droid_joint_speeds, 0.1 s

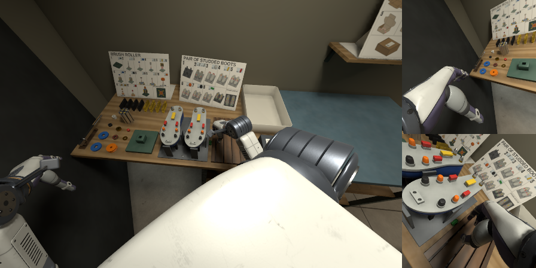R joints -21 12 23 135 15 -81 14, 361 -361 93, 2 6 -100, 93 -37 -1, 25, tips 15 19 125, 15 74 125, 6 44 74, -10 40 66, -22 39 59. L joints 19 18 -10 135 12 -102 28, 497 198 253, 18 -9 -98, -98 -8 -18, 96, tips 15 12 123, 21 -106 124, 4 -106 125, -13 -107 122, -28 -104 102. Torso joints 818. Base. Head -40 54. Camera 106 -46 672, 45 -37 -81, -64 -77 0

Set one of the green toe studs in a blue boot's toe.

[-0.11, -0.13, -0.43, -0.22, -0.92, 0.17, 1.21, 0.74, 0.000, 0.000, 0.000, 0.000, 0.000, 0.000, 0.000, 0.000, 0.000, 0.000, 0.000, 0.000, 0.000, 0.000, 0.000, -0.03, 0.00, 0.00, -0.01, -0.01, 0.04, 0.00, 0.00, 0.000, 0.000, 0.000, 0.000, 0.000, 0.000, 0.000, 0.000, 0.000, 0.000, 0.000, 0.000, 0.000, 0.000, 0.000, 0.010, 0.000, 0.000, 0.00, 0.00, 0.00]
